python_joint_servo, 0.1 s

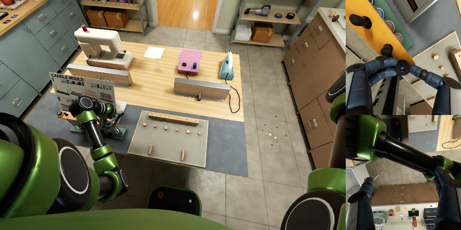R joints 29 79 128 20 115 -14, 234 -343 1587, 0 0 -100, 100 0 0, 126, tips 0 -75 146, 12 74 147, -12 74 147. L joints 38 2 112 40 -103 113, 430 411 1027, -1 1 -100, 74 -67 -2, 19, tips 0 18 128, 12 -18 130, -12 -18 130. Torso joints 779. Base. Head 10 59. Camera 101 12 1769, 51 9 -86, 18 -98 0
right.servo_j([0.500, 1.387, 2.232, 0.348, 2.004, -0.244])
right.gripper.move(0.126)
right.move_thumb(0.000, -0.075, 0.146)
right.move_index(0.012, 0.074, 0.147)
right.move_middle(-0.012, 0.074, 0.147)
left.servo_j([0.670, 0.035, 1.955, 0.691, -1.790, 1.965])
left.gripper.move(0.019)
left.move_thumb(0.000, 0.018, 0.128)
left.move_index(0.012, -0.018, 0.130)
left.move_middle(-0.012, -0.018, 0.130)
torso.move(0.779)
base.move(0.000, 0.000, 0.000)
head.move(0.182, 1.026)

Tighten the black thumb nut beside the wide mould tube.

right.servo_j([0.501, 1.387, 2.233, 0.348, 2.003, -0.244])
left.servo_j([0.673, 0.038, 1.955, 0.696, -1.796, 1.966])
left.gripper.move(0.004)
left.move_thumb(0.000, 0.005, 0.120)
left.move_index(0.012, -0.007, 0.125)
left.move_middle(-0.012, -0.007, 0.125)
head.move(0.181, 1.026)
